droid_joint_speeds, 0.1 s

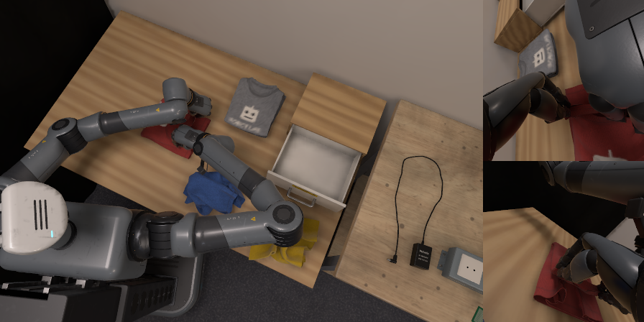R joints 24 96 -45 136 127 -18 -52, 422 -149 57, 12 36 -92, 40 84 38, 0, tips 15 39 124, 24 50 125, 6 52 125, -13 48 121. L joints 69 2 -62 72 54 -77 -10, 543 -195 56, 17 34 -93, -14 94 32, 0, tips 16 -37 124, 24 -52 125, 6 -51 125, -13 -47 121. Torso joints 552. Base. Camera 15 -416 1196, 30 3 -95, 10 -100 0

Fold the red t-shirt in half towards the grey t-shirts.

[-0.32, 0.01, 0.20, -0.11, 0.36, -0.07, -0.49, 1.00, 0.000, 0.000, 0.000, 0.000, 0.000, 0.000, 0.000, 0.000, 0.000, 0.000, 0.000, 0.000, 0.05, -0.22, -0.09, -0.31, 0.00, 0.06, -0.01, 1.00, 0.000, 0.000, 0.000, 0.000, 0.000, 0.000, 0.000, 0.000, 0.000, 0.000, 0.000, 0.000, 0.001, 0.000, 0.000, 0.00]
